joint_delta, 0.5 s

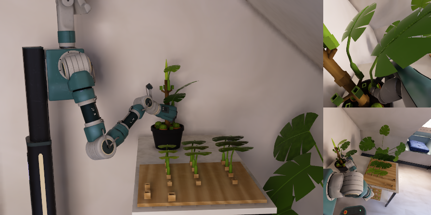R joints 9 13 -28 118 -1 -57 84, 543 28 174, 41 72 -56, 88 -48 3, 0, tips 16 36 124, 16 56 125, 7 45 62, -10 43 56, -22 42 51. Torso joints 738. Base. Camera -196 -1810 594, 35 92 -19, 93 -36 -2

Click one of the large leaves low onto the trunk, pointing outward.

R504513498492526505490500t500516494i504484493m500500500r500500500l500500500 B500500500
